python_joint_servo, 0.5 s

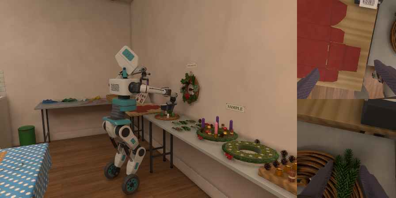R joints 78 31 -92 61 -71 58 126, 617 -123 41, 13 48 -87, 97 -25 1, 63. L joints 117 36 -95 85 -69 103 -130, 484 194 316, 0 0 -100, 0 -100 0, 128. Torso joints 299. Base. Camera -1055 -1729 535, 63 76 -14, 77 -64 -2
right.servo_j([1.369, 0.535, -1.603, 1.062, -1.236, 1.015, 2.202])
right.gripper.move(0.063)
left.servo_j([2.050, 0.627, -1.664, 1.484, -1.197, 1.791, -2.260])
left.gripper.move(0.128)
torso.move(0.299)
base.move(0.000, 0.000, 0.000)

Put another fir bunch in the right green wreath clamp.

right.servo_j([1.385, 0.567, -1.609, 1.116, -1.255, 1.002, 2.227])
right.gripper.move(0.078)
left.servo_j([2.050, 0.627, -1.664, 1.485, -1.197, 1.791, -2.259])
